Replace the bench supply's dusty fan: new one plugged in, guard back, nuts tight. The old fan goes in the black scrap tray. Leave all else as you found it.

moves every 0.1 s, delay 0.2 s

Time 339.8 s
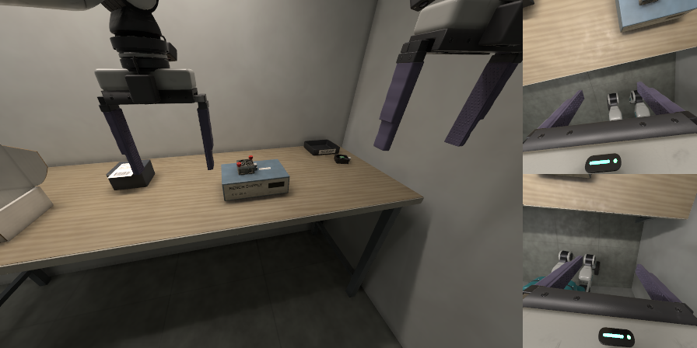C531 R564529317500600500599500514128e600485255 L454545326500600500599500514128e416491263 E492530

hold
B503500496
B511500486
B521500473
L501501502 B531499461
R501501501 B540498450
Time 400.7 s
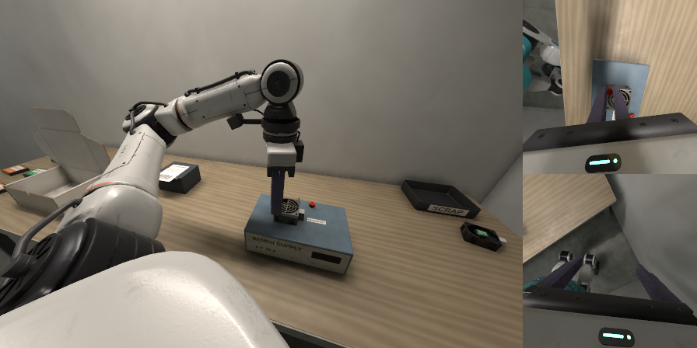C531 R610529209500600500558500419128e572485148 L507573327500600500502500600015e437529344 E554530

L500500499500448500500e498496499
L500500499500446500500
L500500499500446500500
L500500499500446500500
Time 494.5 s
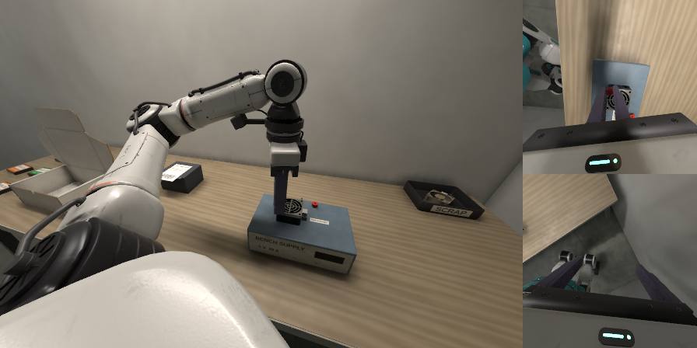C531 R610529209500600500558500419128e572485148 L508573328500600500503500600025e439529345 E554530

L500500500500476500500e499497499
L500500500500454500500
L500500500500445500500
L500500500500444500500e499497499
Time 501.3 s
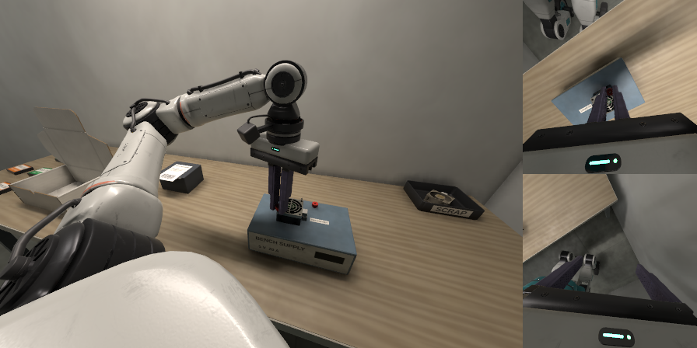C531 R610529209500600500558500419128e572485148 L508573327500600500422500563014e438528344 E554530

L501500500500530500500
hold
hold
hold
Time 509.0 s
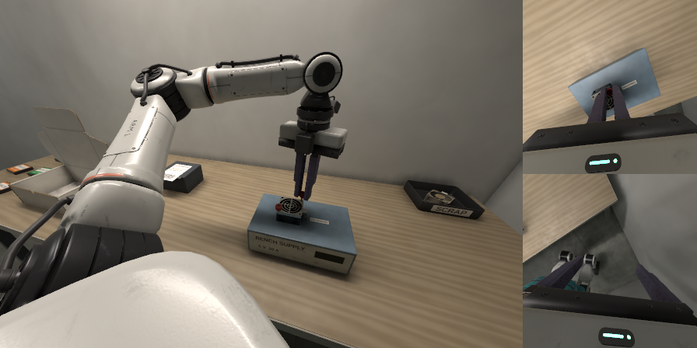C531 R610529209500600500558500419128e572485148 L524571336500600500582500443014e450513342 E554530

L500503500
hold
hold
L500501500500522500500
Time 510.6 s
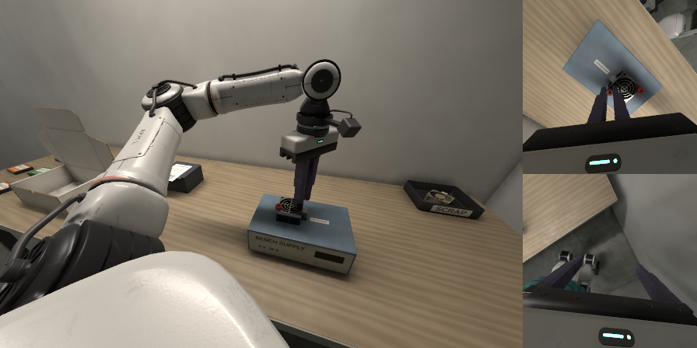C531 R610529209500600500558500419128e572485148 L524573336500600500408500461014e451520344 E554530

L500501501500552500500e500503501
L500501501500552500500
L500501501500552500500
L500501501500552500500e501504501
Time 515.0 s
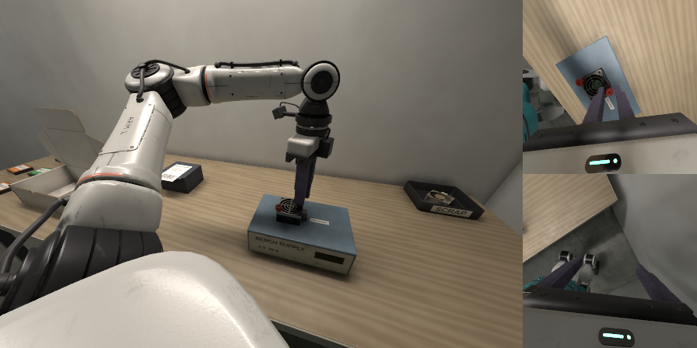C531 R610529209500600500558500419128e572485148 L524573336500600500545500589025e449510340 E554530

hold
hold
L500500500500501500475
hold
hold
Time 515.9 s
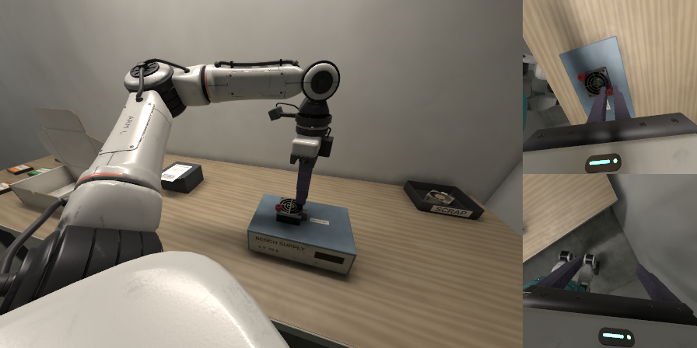C531 R610529209500600500558500419128e572485148 L524573336500600500541500591015e448510340 E554530

L501500500500534500500e501502501
L501500500500548500500
L500500500500553500500
L500500500500554500500e501506503
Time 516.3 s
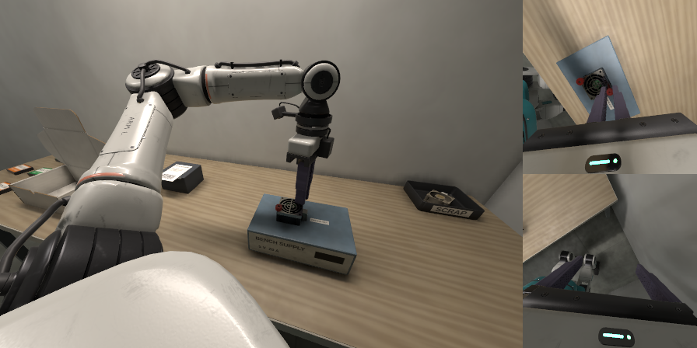C531 R610529209500600500558500419128e572485148 L524573336500600500569500572015e449511341 E554530

L500500500500553500500
L500500500500553500500
L500500500500554500500e502505502
L500500500500554500500
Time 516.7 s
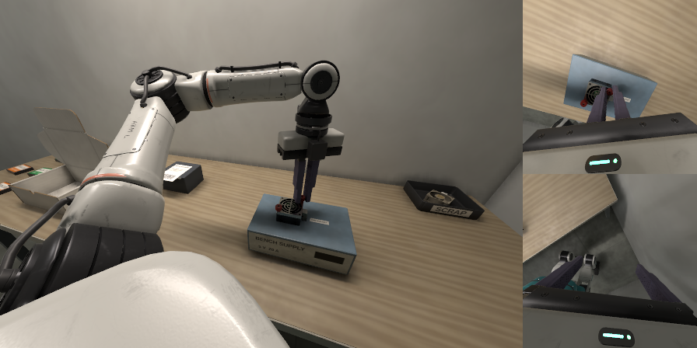C531 R610529209500600500558500419128e572485148 L524573336500600500600500499015e449515342 E554530

L500500500500553500500
L500500500500553500500e502503501
L500500500500554500500
L500500500500554500500
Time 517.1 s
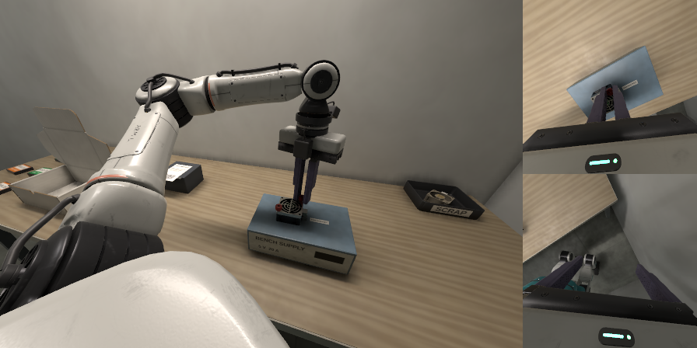C531 R610529209500600500558500419128e572485148 L524573336500600500567500426015e450517343 E554530

L500500500500553500500e501504502
L500500501500553500500
L500500501500553500500
L500500501500553500500e501503501
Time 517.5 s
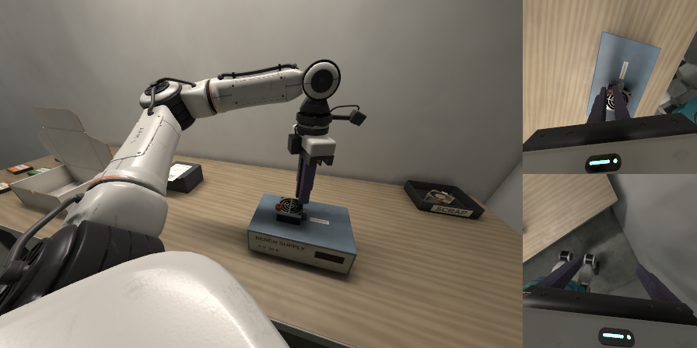C531 R610529209500600500558500419128e572485148 L524573336500600500491500400015e450519344 E554530

L500500501500554500500
L500500501500554500500
L500500501500553500500e500503501
L500500501500553500500
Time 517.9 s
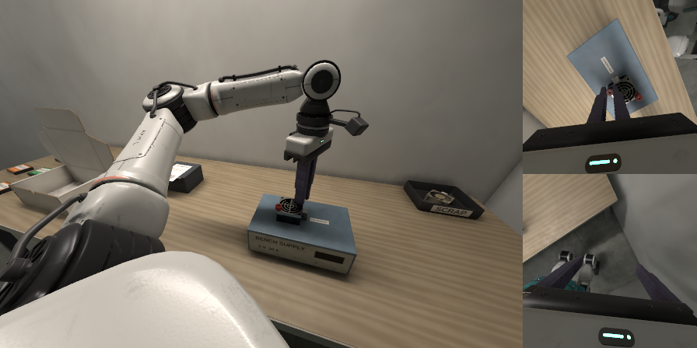C531 R610529209500600500558500419128e572485148 L524573336500600500421500439015e451521345 E554530

L500500501500554500500
L500500501500554500500e500503501
L500500501500553500500
L500500501500553500500
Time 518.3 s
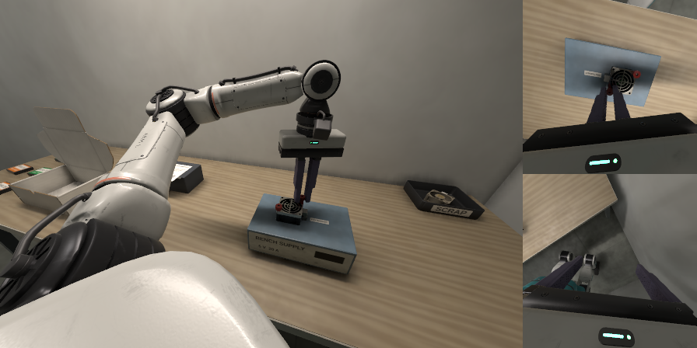C531 R610529209500600500558500419128e572485148 L524573336500600500401500517015e451522345 E554530

L500500501500553500500e500503501
L501500501500553500500
L501500501500554500500
L501500501500542500500e500503501
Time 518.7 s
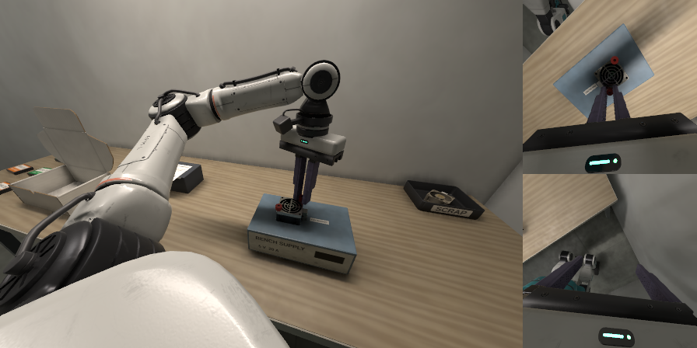C531 R610529209500600500558500419128e572485148 L524573336500600500445500584015e452524346 E554530

L500500501500519500500
hold
L501500501500500500500
hold
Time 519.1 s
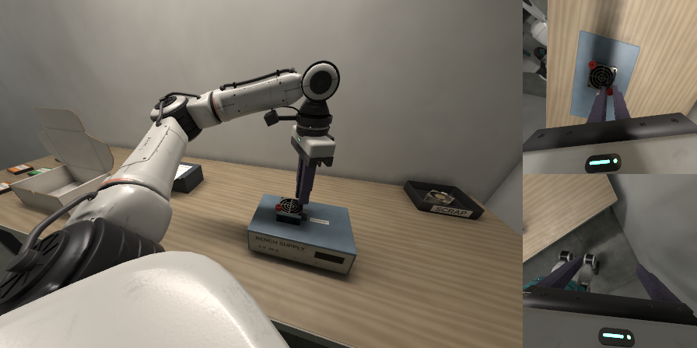C531 R610529209500600500558500419128e572485148 L524573336500600500490500600015e452525346 E554530

L501500501500499500510
hold
hold
hold
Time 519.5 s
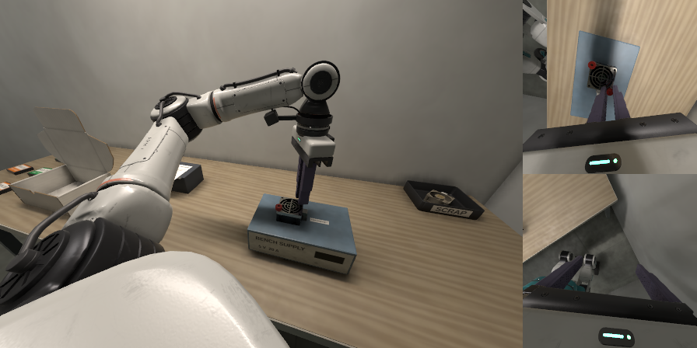C531 R610529209500600500558500419128e572485148 L524573336500600500490500600025e452525346 E554530

L499500499500487500500
L499500499500463500500
L500500500500448500500e498494498
L500500500500443500500
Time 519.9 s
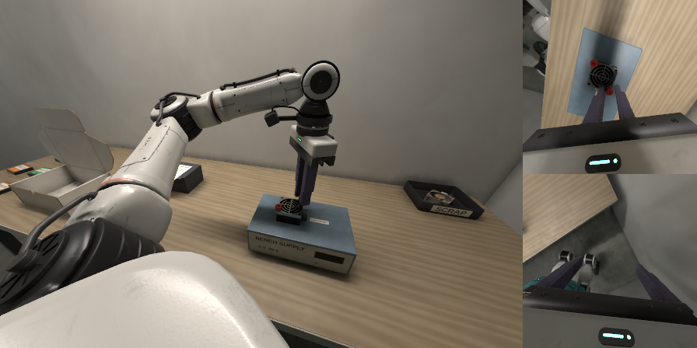C531 R610529209500600500558500419128e572485148 L524573336500600500464500593025e452525346 E554530

L500499500500442500500
L500500500500443500500e499496499
L500500500500443500500
L500500500500442500500e499494498
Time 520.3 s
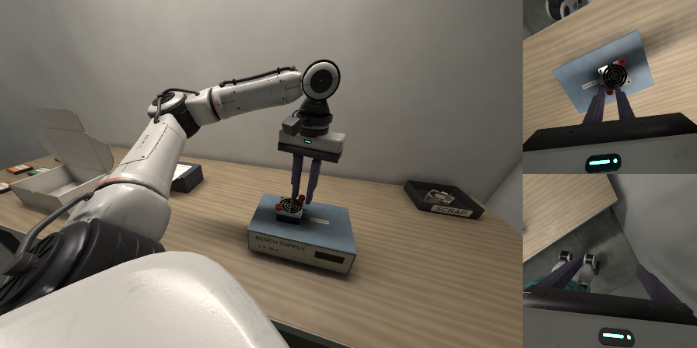C531 R610529209500600500558500419128e572485148 L524573336500600500405500532025e451523345 E554530

L500500500500442500500
L500500500500443500500
L500500500500443500500e499495498
L500500500500442500500
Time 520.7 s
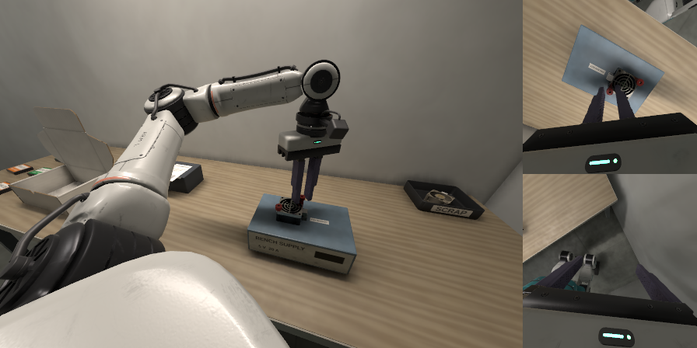C531 R610529209500600500558500419128e572485148 L524573336500600500415500447025e451521345 E554530

L500499500500442500500
L500500500500443500500e500494498
L501500500500443500500
L500500499500443500500e499494498
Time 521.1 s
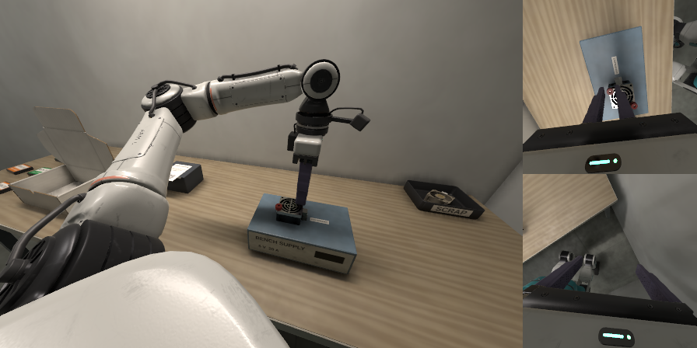C531 R610529209500600500558500419128e572485148 L524573336500600500487500401025e450519344 E554530

L500500500500442500500
L500500500500442500500e499493497
L500500500499443500500
L500500500499443500500
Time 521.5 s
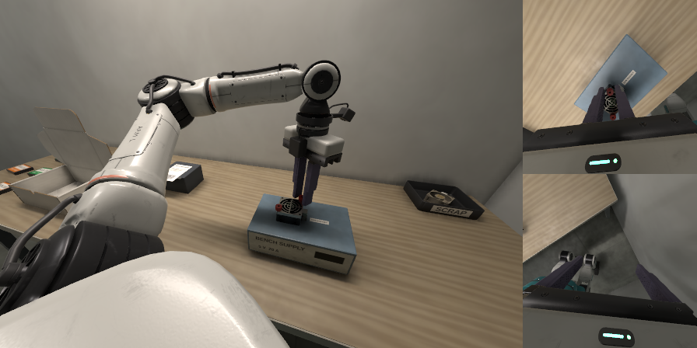C531 R610529209500600500558500419128e572485148 L524573336500600500569500428025e450516343 E554530

L500500500500442500500e498494497
L500500500500442500500
L500500500500443500500
L500500500500443500500e499492497
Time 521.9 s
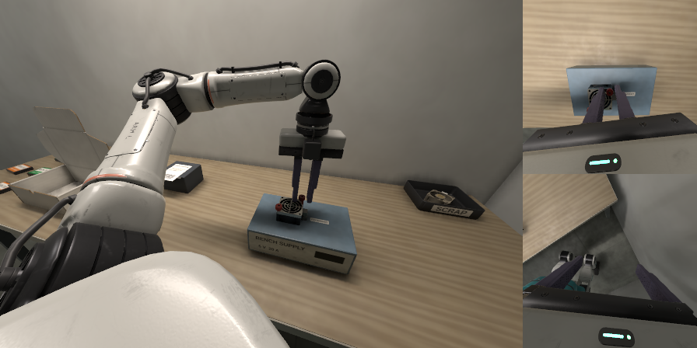C531 R610528209500600500558500419128e572485148 L524573336500600500600500508025e449513342 E554530

L500500500500442500500
L500500500500442500500e499492496
L500500500500456500500
L500499500500479500500
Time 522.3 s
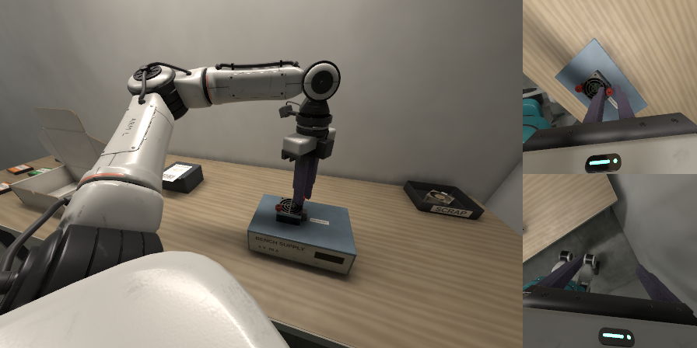C531 R610529209500600500558500419128e572485148 L524573336500600500557500582025e449511340 E554530

L500500500
hold
hold
L500500500500501500475
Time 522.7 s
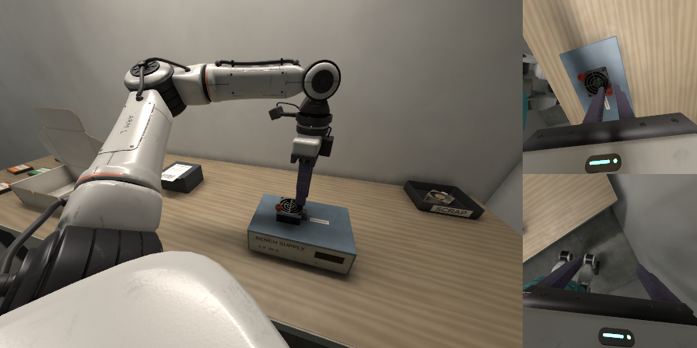C531 R610529209500600500558500419128e572485148 L524573336500600500541500591025e449510340 E554530

hold
hold
hold
hold
hold
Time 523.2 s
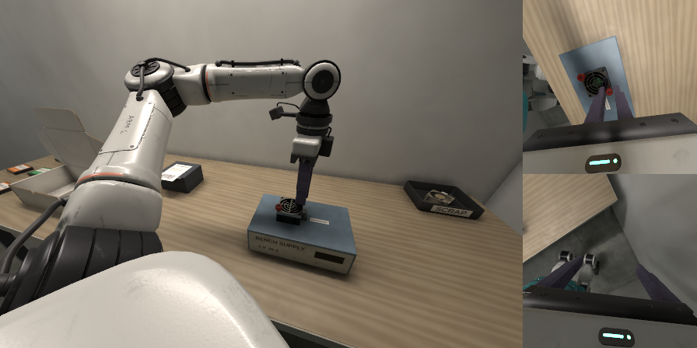C531 R610529209500600500558500419128e572485148 L524573336500600500542500591015e449510340 E554530

L500500501500512499500
L500500501500534500500
L500500501500548500500e501504502
L500500501500553500500
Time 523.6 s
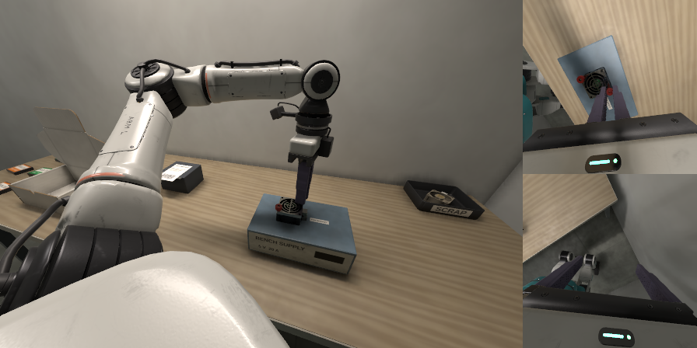C531 R610529209500600500558500419128e572485148 L524573336500600500562500578014e449511341 E554530

L500500501500554500500
L500500501500553500500e501506503
L500500501500553500500
L500500501500554499500
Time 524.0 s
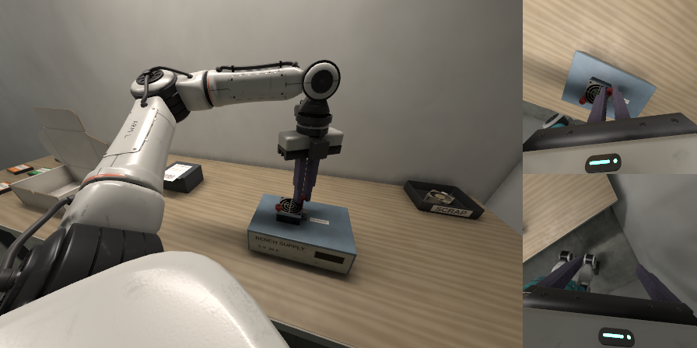C531 R610529209500600500558500419128e572485148 L524573336500600499600500508014e449514342 E554530

L500500501500553499500e500505502
L500500501500553500500
L500500501500553500500
L500500501500553500500e500505502
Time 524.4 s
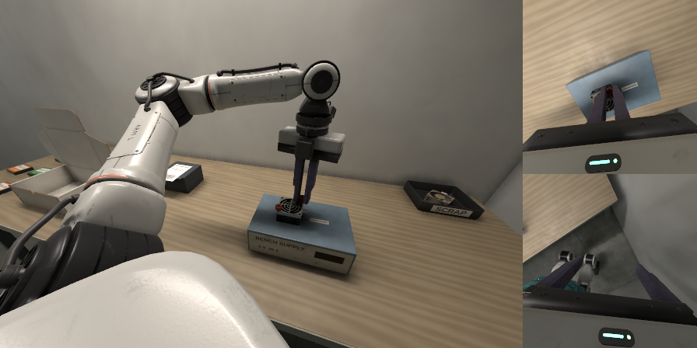C531 R610529209500600500558500419128e572485148 L524573336500600499574500433014e450516343 E554530

L500500501500554500500
L500500501500554500500e500503501
L500500501500553500500
L500500501500553500500
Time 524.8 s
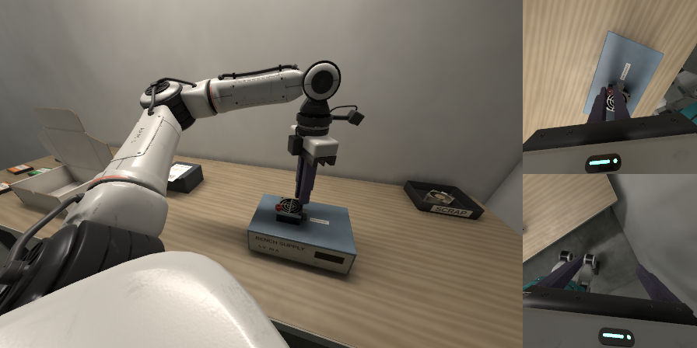C531 R610529209500600500558500419128e572485148 L524573336499600500501500400014e450518344 E554530

L500500501500553500500e500503501
L500500501500553500500
L500500501500553500500
L500500501500554500500e501503501
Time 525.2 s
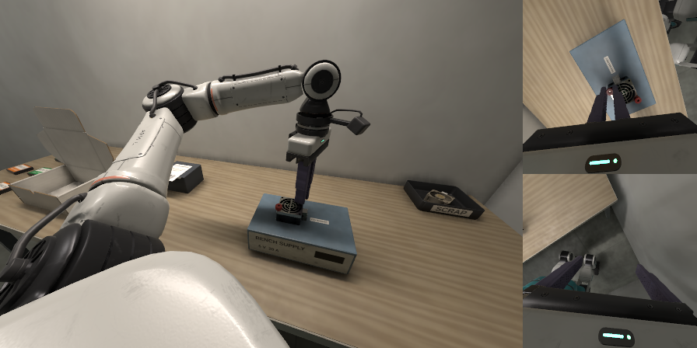C531 R610529209500600500558500419128e572485149 L524573336500600500428500431014e451520345 E554530

L500500501500554500500
L500500501500553500500
L500500501500553500500e500503501
L500500501500553500500
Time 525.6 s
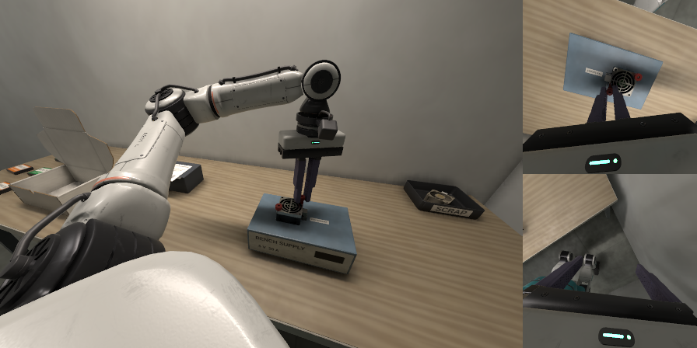C531 R610529209500600500558500419128e572485148 L524573336500600500400500506014e451522345 E554530

L500500501500553500500
L500500501500554500500e500503501
L500500501500554500500
L500500501500553500500
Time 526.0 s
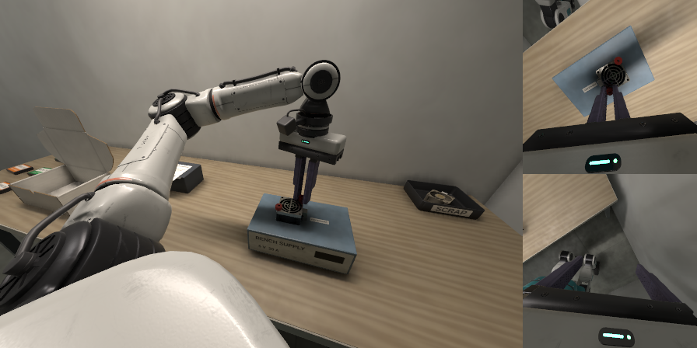C531 R610529209500600500558500419128e572485148 L524573336500600500437500577014e452524346 E554530

L500500501500541500500
L500500501500519500500
hold
hold
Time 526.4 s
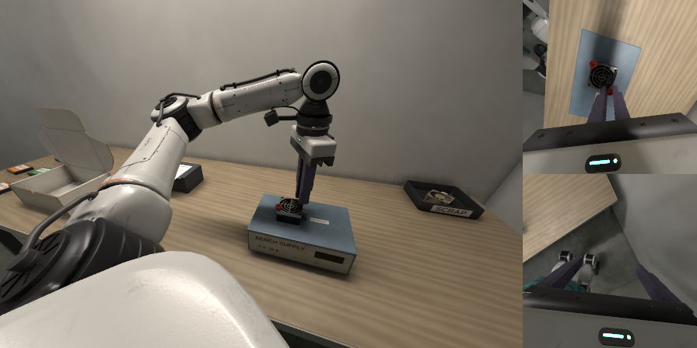C531 R610529209500600500558500419128e572485148 L524573336500600500489500599014e452526346 E554530

L500500501500500500511
hold
hold
hold
L500500499500495500500e499496499
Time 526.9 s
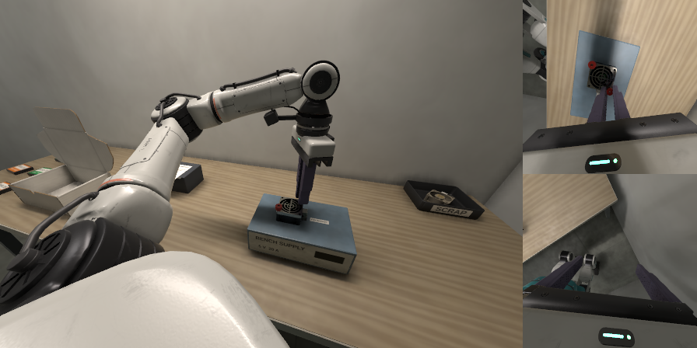C531 R610529209500600500558500419128e572485148 L524573336500600501490499600025e452526346 E554530

L500500499500475500500e498496499
L500500500500454500500
L500500500500445500500e499496499
L500500500500443500500
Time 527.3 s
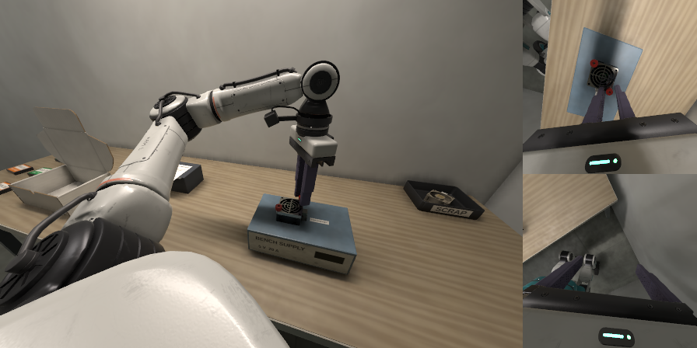C531 R610529209500600500558500419128e572485148 L524573336500600500464500593025e452525346 E554530

L500500500500442500500e499494498
L500500500500442500500
L500500500500443500500
L500500500500443500500e499494498
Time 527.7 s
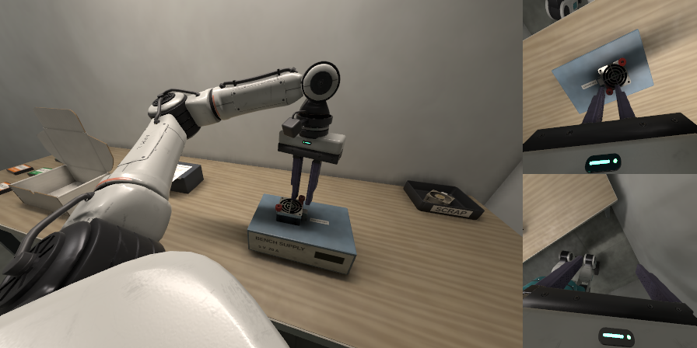C531 R610529209500600500558500419128e572485148 L524573336500600500405500532025e451522345 E554530

L500500500500442500500
L500500499500442500500
L500500500500443500500
L500500500500443500500e499494498
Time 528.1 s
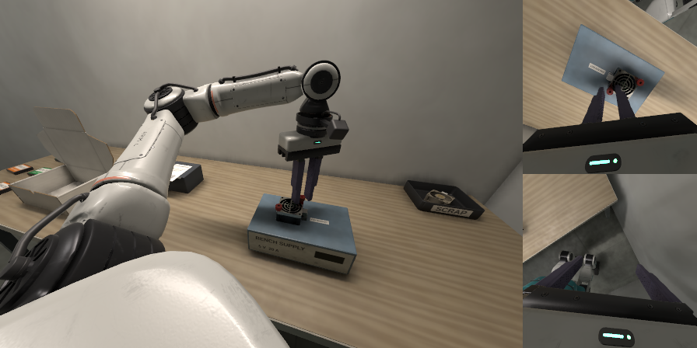C531 R610529209500600500558500419128e572485148 L524573336500600500416500446025e451521345 E554530

L500500500500443500500
L500500500500443500500
L500500500500442500500e499495498
L500500500500442500500
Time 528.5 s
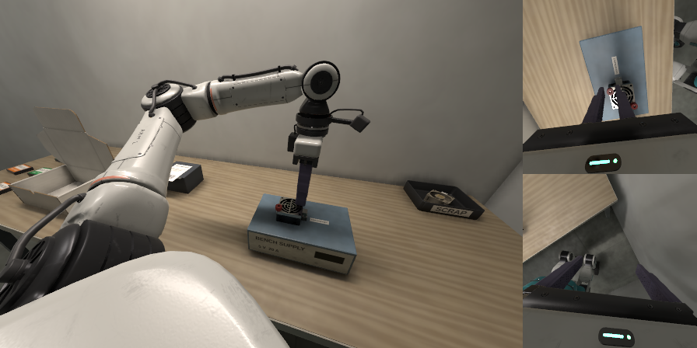C531 R610529209500600500558500419128e572485148 L524573336500600500487500401025e450519344 E554530

L500500500500443500500e499493497
L500500500500443500500
L500499500500443500500
L500500500499443500500e498493497
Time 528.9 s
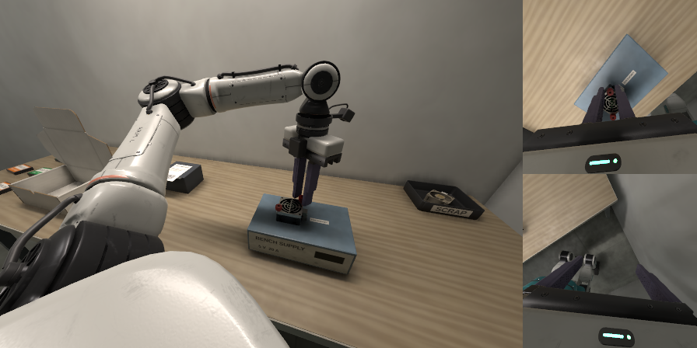C531 R610529209500600500558500419128e572485148 L524573336500600500569500427025e450516343 E554530

L500500500500442499500
L500500500500442500500
L500500500500443500500e499493497
L500500500500443500500
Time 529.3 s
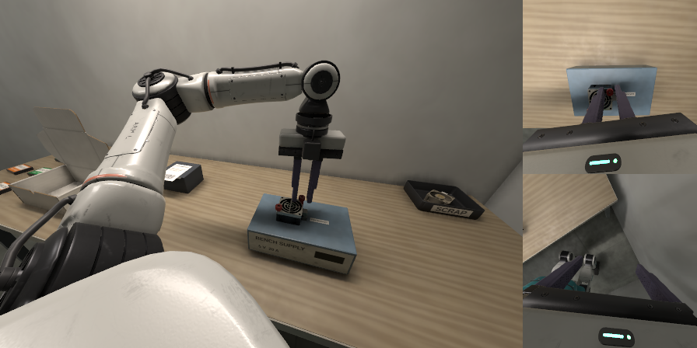C531 R610529209500600500558500419128e572485148 L524573336500600500600500507025e449514342 E554530

L500500499500443500500
L500500500500447500500e499493496
L500500501500467500500
L501499500500489499500
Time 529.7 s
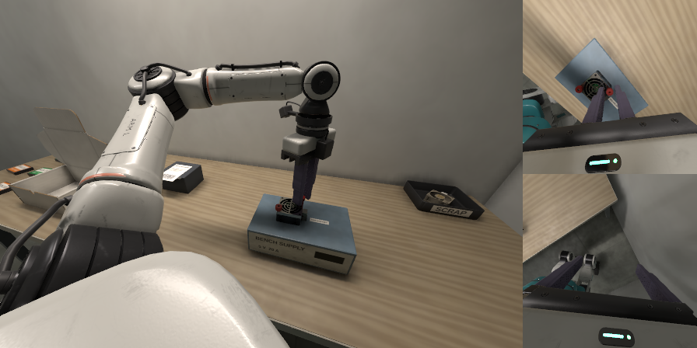C531 R610529209500600500558500419128e572485148 L524573336500600500559500581025e449511340 E554530

hold
L500500500500500500500
hold
L500500500500500500475
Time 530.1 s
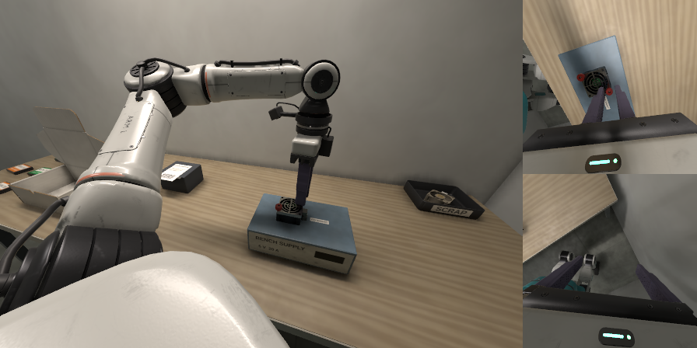C531 R610529209500600500558500419128e572485148 L524573336500600500542500591025e449510340 E554530

hold
hold
hold
hold
hold
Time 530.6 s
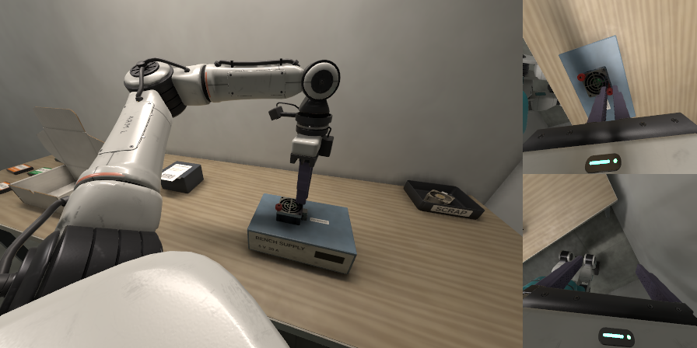C531 R610529209500600500558500419128e572485148 L524573336500600500542500591014e449510340 E554530

L500500501500504500500
L500500501500523500500
L500500501500543500500
L500500501500551500500e501505503
L500500501500553500500
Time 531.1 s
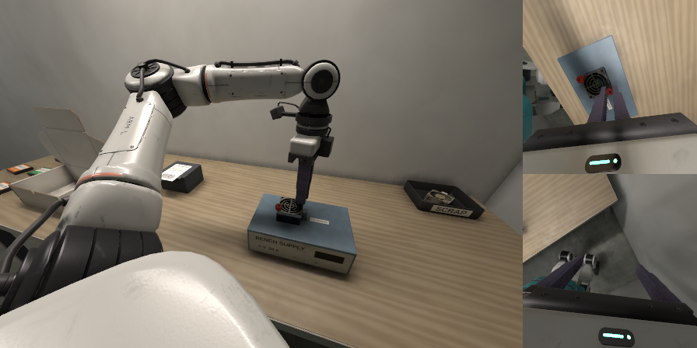C531 R610529209500600500558500419128e572485148 L524573336500600500563500578014e449512341 E554530

L500500501500554500500
L500500501500554500500e501504502
L500500501500553500500
L500500501501553500500
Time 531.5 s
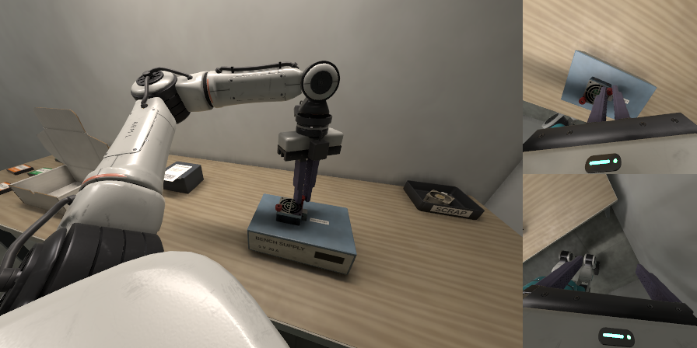C531 R610529209500600500558500419128e572485148 L524573336500600499600500508014e449514342 E554530

L500500501501553500500e502503501
L500500501500553500500
L501500501500553500500
L501500501500553500500
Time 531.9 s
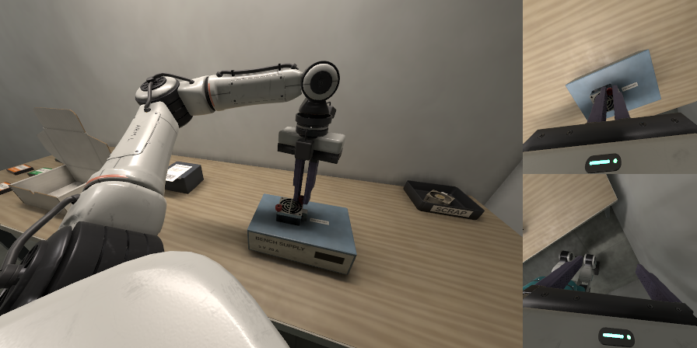C531 R610529209500600500558500419128e572485148 L524573336500600499574500433014e450516343 E554530

L501500501500553500500e501502501
L501500501500554500500
L501500501500554500500
L501500501500553499500
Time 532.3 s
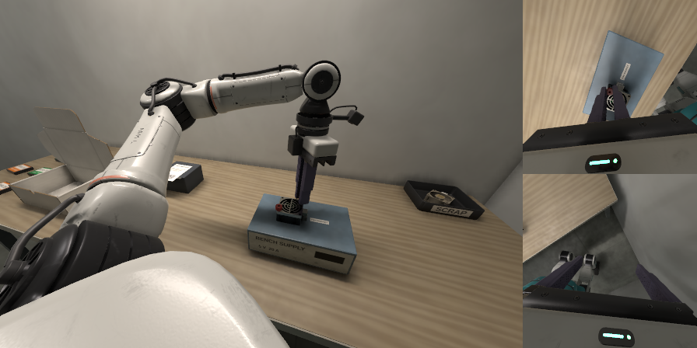C531 R610529209500600500558500419128e572485148 L524573336499600500501500400014e451519344 E554530

L501500501500553499500e499503501
L501500500500553499500
L501500500500553500500
L501500500500553500500e500503501
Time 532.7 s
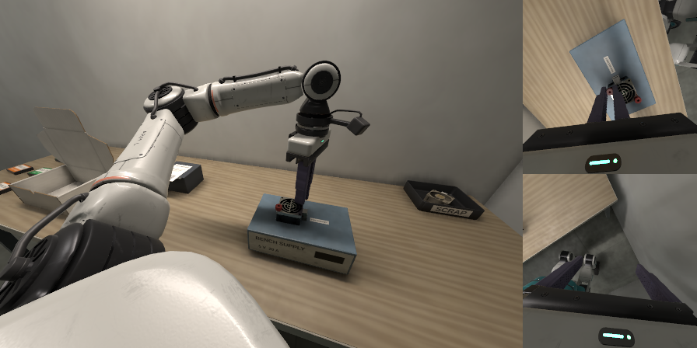C531 R610529209500600500558500419128e572485148 L524573336499600500428499431014e451521345 E554530

L500500500500553499500
L500500500500554499500
L500500500500554500500e500503501
L500500500500553500500
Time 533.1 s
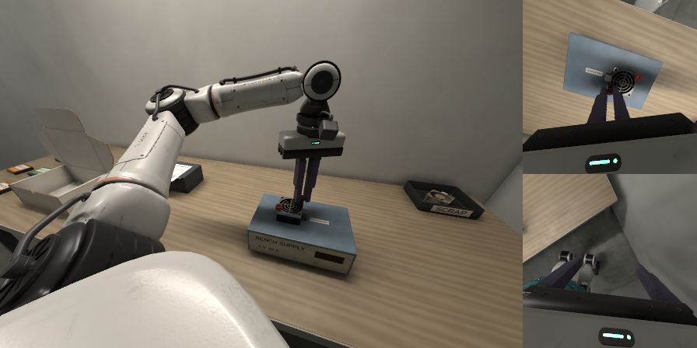C531 R610529209500600500558500419128e572485148 L524573336500600500400500506014e451523345 E554530

L500500500500553500500
L500500500500553500500e500503501
L500500500500553500500
L500500500500549500500
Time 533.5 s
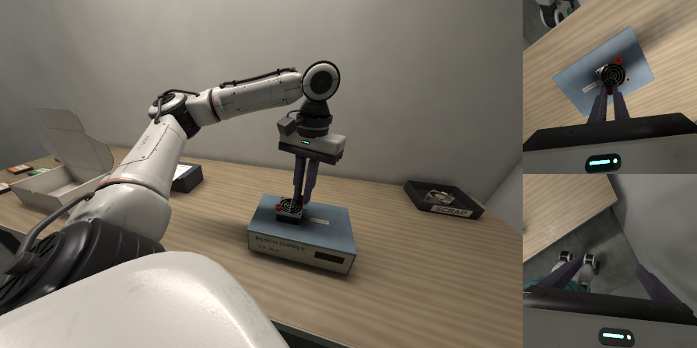C531 R610529209500600500558500419128e572485148 L524573336500600500436500577014e452524346 E554530

L500500501500531500500
hold
hold
hold
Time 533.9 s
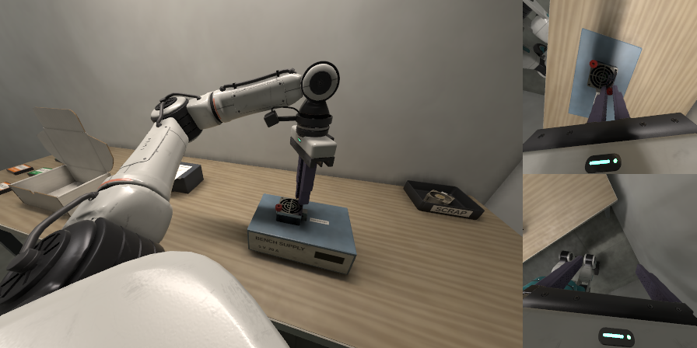C531 R610529209500600500558500419128e572485148 L524573336500600500489500599014e452526346 E554530

L500500501500500500511
hold
hold
hold
L500500499500486500500e499496499
